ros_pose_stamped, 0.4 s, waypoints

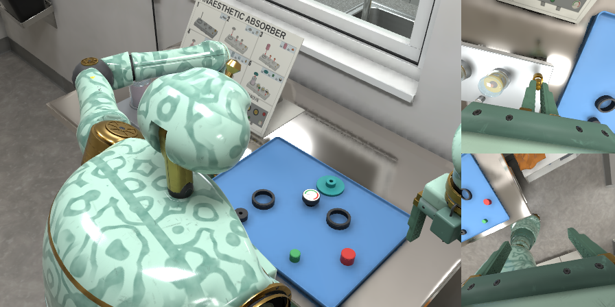R 331 -279 361, 0 0 -100, -5 -100 0, 110. L 429 467 93, 0 0 -100, 16 -99 0, 10. Base. Camera -208 -497 993, 44 61 -66, 81 -58 0
right_pose: {position: {x: 0.3309, y: -0.2792, z: 0.3613}, orientation: {x: 1.000, y: -0.024, z: 0.000, w: 0.001}}
right_gripper: {position: 0.1100}
left_pose: {position: {x: 0.4289, y: 0.4669, z: 0.0933}, orientation: {x: 0.997, y: 0.079, z: 0.001, w: 0.000}}
left_gripper: {position: 0.0103}
base: {forward: 0.0000, left: 0.0000, turn_left: 0.000}

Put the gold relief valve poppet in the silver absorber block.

right_pose: {position: {x: 0.3310, y: -0.2794, z: 0.3612}, orientation: {x: 1.000, y: -0.024, z: 0.000, w: 0.001}}
left_pose: {position: {x: 0.4291, y: 0.4663, z: 0.0829}, orientation: {x: 0.997, y: 0.079, z: 0.001, w: 0.000}}
left_gripper: {position: 0.0000}
